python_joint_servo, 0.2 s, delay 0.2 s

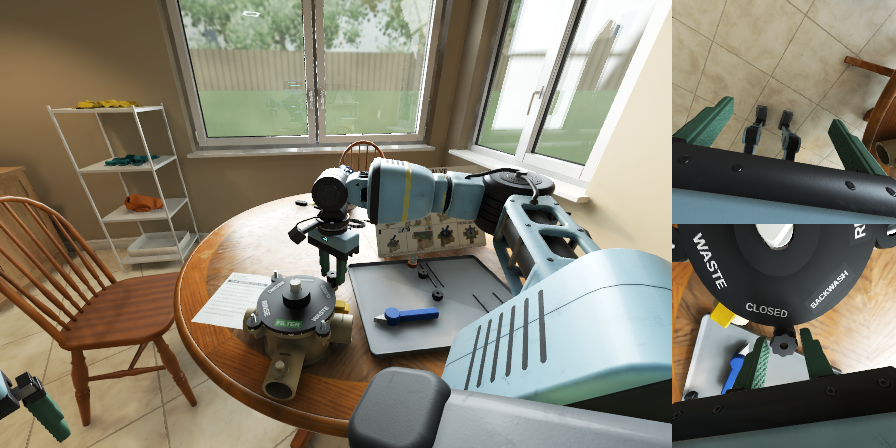R joints -31 103 63 103 96 -89 -58, 462 -471 893, 0 0 -100, 99 -14 0, 37. L joints 126 14 -85 84 94 -96 70, 538 30 928, 0 0 -100, 0 -100 0, 110. Torso joints 339. Base. Head -56 27. Camera 187 -76 1270, 50 -74 -45, -83 -56 0
right.servo_j([-0.539, 1.793, 1.104, 1.799, 1.669, -1.550, -1.004])
right.gripper.move(0.037)
left.servo_j([2.203, 0.252, -1.485, 1.461, 1.635, -1.684, 1.216])
left.gripper.move(0.110)
torso.move(0.339)
base.move(0.000, 0.000, 0.000)
head.move(-0.978, 0.470)

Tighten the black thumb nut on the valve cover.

right.servo_j([-0.569, 1.790, 1.138, 1.799, 1.664, -1.557, -1.863])
head.move(-0.979, 0.468)
